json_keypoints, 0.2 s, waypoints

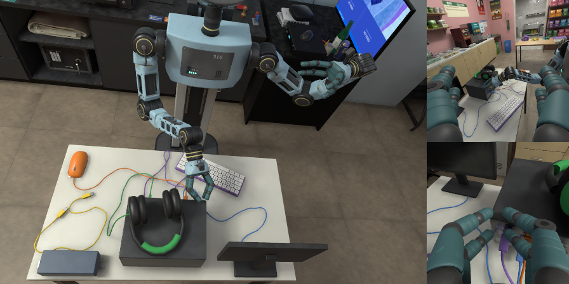R 581 9 143, 82 25 -52, 29 -96 -1, 12, tips 18 -14 131, 19 14 131, -19 16 133, -19 -14 131. L 291 343 484, 40 -91 -7, -91 -39 -15, 112, tips 19 66 131, 19 -66 131, -19 -66 131, -19 66 131. Base. Camera 982 -115 1084, -56 15 -82, 2 99 17
{"right": {"points": [482.7, -20.4, 204.6, 576.7, 24.4, 142.9, 585.7, -5.8, 142.7], "thumb": [18.4, -13.8, 130.9], "index": [18.6, 13.9, 130.9], "middle": [-18.6, 16.3, 132.6], "ring": [-18.6, -14.3, 131.0]}, "left": {"points": [242.8, 453.0, 492.5, 230.7, 317.9, 474.7, 350.6, 368.7, 494.0], "thumb": [18.6, 66.1, 131.0], "index": [18.6, -66.2, 131.0], "middle": [-18.6, -66.2, 131.0], "ring": [-18.6, 66.1, 131.0]}, "base": [0.0, 0.0, 0.000]}

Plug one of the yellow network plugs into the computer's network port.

{"right": {"points": [490.0, -21.5, 202.7, 583.9, 26.1, 143.2, 593.5, -2.9, 143.0], "thumb": [18.2, -13.7, 131.3], "index": [18.6, 13.4, 131.3], "middle": [-18.6, 21.5, 134.6], "ring": [-18.6, -14.4, 131.1]}, "left": {"points": [245.9, 454.1, 491.6, 233.7, 318.9, 473.8, 353.7, 369.7, 492.8]}, "base": [-0.1, -0.1, -0.001]}
